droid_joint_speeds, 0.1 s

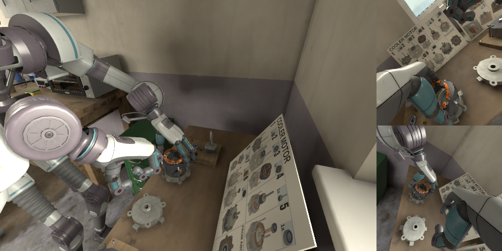R joints 76 54 -52 127 69 -69 9, 593 -107 195, 0 0 -100, 58 82 0, 21, tips 24 29 134, 25 87 136, 8 54 93. L joints 58 43 -49 131 25 -88 48, 593 113 94, 2 5 -100, -98 20 -1, 108, tips 22 5 154, 30 -124 155, 6 -123 155. Torso joints 458. Base. Camera 811 -359 535, -27 82 -51, 96 28 -4

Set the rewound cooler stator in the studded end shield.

[0.00, 0.00, 0.00, 0.00, 0.00, 0.00, 0.00, 0.82, 0.000, 0.000, 0.000, 0.000, 0.000, 0.000, 0.000, 0.000, 0.000, -0.04, 0.00, -0.01, -0.03, -0.04, 0.05, -0.01, 0.22, 0.000, 0.000, 0.000, 0.000, 0.000, 0.000, 0.000, 0.000, 0.000, 0.000, 0.000, 0.000, 0.00]
